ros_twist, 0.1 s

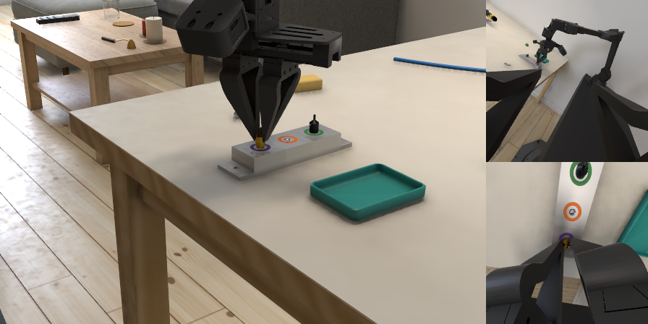R 460 -155 39, 0 0 -100, 52 -86 0, 8. L 241 154 225, 33 -94 -12, -89 -35 29, 66. Camera 132 -674 275, 47 79 -40, 86 -51 0

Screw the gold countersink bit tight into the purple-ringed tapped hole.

right_twist: {linear: {x: -0.002, y: 0.003, z: 0.000}, angular: {x: 0.01, y: 0.01, z: -1.51}}
right_gripper: {position: 0.000}
left_twist: {linear: {x: 0.000, y: 0.000, z: 0.000}, angular: {x: 0.00, y: 0.00, z: 0.00}}
left_gripper: {position: 0.066}
